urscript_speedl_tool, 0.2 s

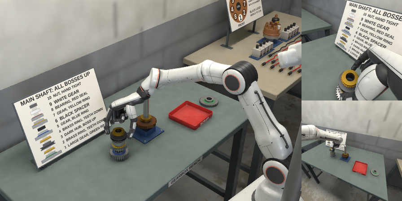R -126 1074 1413, -13 91 -40, -96 0 30, 52, tips 21 16 177, 21 116 178, 9 63 93, -14 60 82, -31 59 74. Base. Camera 1202, 1 54 84, 100 -1 0

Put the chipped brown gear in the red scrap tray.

speedl(in_tool([0.040, -0.001, -0.096, -0.01, 0.00, 0.02]), a=5)
rq_move(118)
set_thumb([0.000, -0.049, 0.000])
set_index([0.003, 0.053, 0.000])
set_middle([-0.005, 0.001, 0.020])
set_ring([0.000, -0.012, 0.023])
set_little([0.001, -0.005, 0.022])
set_base([0.000, 0.000, 0.00])
